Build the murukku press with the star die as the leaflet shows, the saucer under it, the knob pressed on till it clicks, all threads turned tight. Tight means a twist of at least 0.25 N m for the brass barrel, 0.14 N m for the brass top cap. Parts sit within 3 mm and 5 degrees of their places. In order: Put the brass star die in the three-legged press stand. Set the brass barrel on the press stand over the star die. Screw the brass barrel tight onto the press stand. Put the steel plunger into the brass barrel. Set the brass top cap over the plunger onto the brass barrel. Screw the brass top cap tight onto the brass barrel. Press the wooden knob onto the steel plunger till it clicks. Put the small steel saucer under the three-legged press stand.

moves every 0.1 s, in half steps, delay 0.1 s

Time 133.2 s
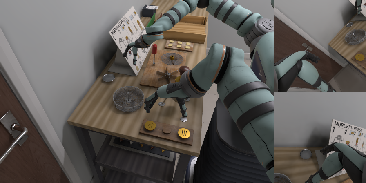C543 R489630453467592477445501584081t512489603i517587605m503590605e581563477 L520595332501600499596499471080t513510603i518411604m503410605e566561252

hold
hold
hold
hold
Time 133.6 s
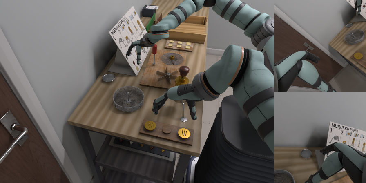C543 R493628451466591478445500584081t512489603i517587605m503590605e581564476 L524593330500600500596500471080t513510603i518411604m503410605e565561252

hold
hold
hold
R502500501 L500500500
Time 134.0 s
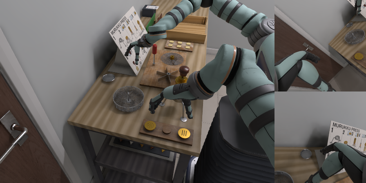C543 R492628451466591478445500584081t512489603i517587605m503590605e581564477 L523594330500600500596500471080t513510603i518411604m503410605e566561252

R498516501e493520502 L495512503e489516503
R497532503e491540508 L497528503e485536502
R499544502e490550512 L499542502499500498500e487546502
R502548501499500498500e490556514 L499546502e489550503
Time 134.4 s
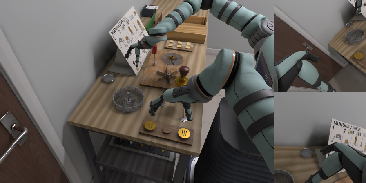C543 R491632451466592478445500584081t512489603i517587605m503590605e580568478 L523597330500600500596500471080t513510603i518411604m503410605e564565252

R502544501e489558516 L502544501e489554501
R502536501e492554514 L504538499e492552500
R504532499e492550514 L504534499e491548502
R504530499501500502500e494550515 L504532499e493546502
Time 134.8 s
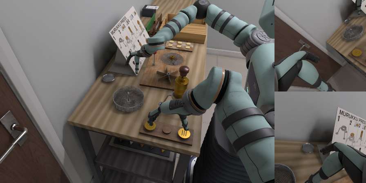C543 R491644451468592477445501584081t512489603i517587605m503590605e578580481 L522608331501600500596499471080t513510603i518411604m503410605e562576252

R504522499e495548517 L506526500e493548502
Re498534514 L506508500501500502500e493536502
R504494501499500502500 L506496500
hold
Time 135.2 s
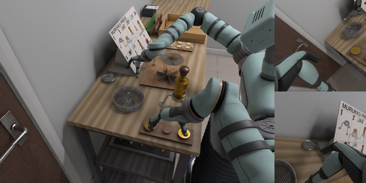C543 R491649451467592478445500584081t512489603i517587605m503590605e577590485 L523614330500600500596500471080t513510603i518411604m503410605e562585252

hold
hold
R496502499
R478506498
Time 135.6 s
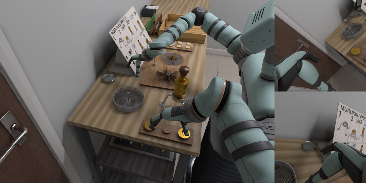C543 R492648451466591478445500584081t512489603i517587605m503590605e578589485 L524613330500600500596500471080t513510603i518411604m503410605e563585252

R457510498
R437516500
R422520504
R416520517
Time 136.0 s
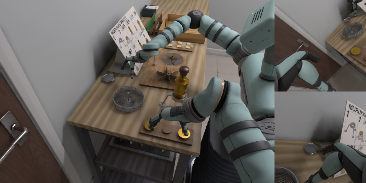C543 R483651451467591477445501584081t512489603i517587605m503590605e572592480 L523614330500600500596500471080t513510603i518411604m503410605e562585252

R419522532
R426522545502502501500
R436518554
R452514548
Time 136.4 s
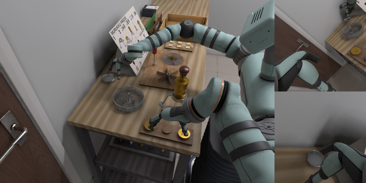C543 R464656457467592478445501584081t512489603i517587605m503590605e562601471 L523614330500600500596500471080t513510603i518411604m503410605e562585252

R470510537
R485504521
hold
hold
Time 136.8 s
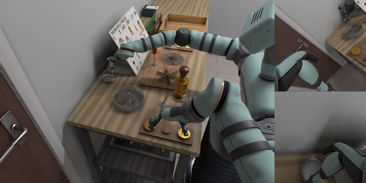C543 R456659465467592478445501584081t512489603i517587605m503590605e558607465 L523614330500600500596500471080t513510603i518411604m503410605e563585252

hold
R506514500499500502500
R506532500
R504536499499500502500
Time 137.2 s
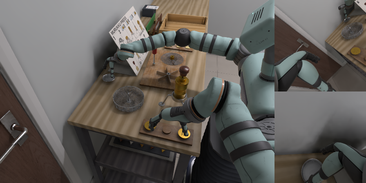C543 R456660465466592478446500584081t512489603i517587605m503590605e558608465 L523614330500600500596500471080t513510603i518411604m503410605e563585252

R504534499
R504526501
R504516499
R504508499
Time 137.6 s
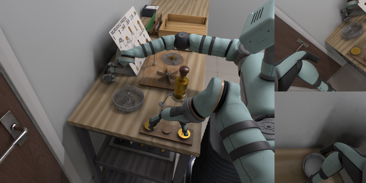C543 R456668465466591478446500584081t512489603i517587605m503590605e557612465 L523614330500600500596500471080t513510603i518411604m503410605e563585252

hold
hold
hold
Rt500505502i500495501m500495500
Ri500495501
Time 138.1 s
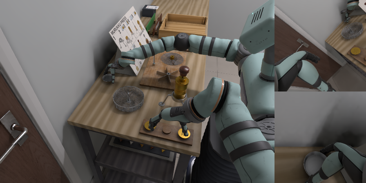C543 R456669465466591478446500584081t512489603i517587605m504590605e557613464 L523614330500600500596500471080t513510603i518411604m503410605e563585252

Ri500497500m500495500
Rt500505500i500501499m500495500
Rt501500500i500507498m500495500
Rt500499500m500495500
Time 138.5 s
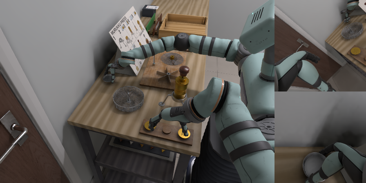C543 R456669465466591478446500584074t513494604i517580607m504583605e557613464 L523614330500600500596500471080t513510603i518411604m503410605e563585252

Rm500495500
Rm500495500
Rm500495500
Rm500495500
Rt500502501i500501500m499500500
